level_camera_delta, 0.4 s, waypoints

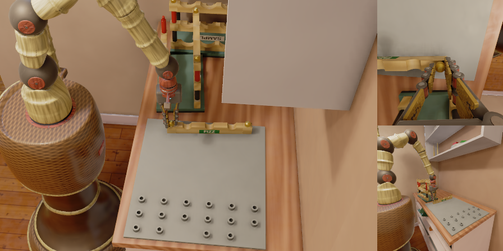R -76 1414 1249, 2 100 0, -100 2 -1, 20. Base. Camera 1484, 0 76 65, 100 1 0

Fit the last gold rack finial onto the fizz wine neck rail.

R501500500500500500511 B500500500
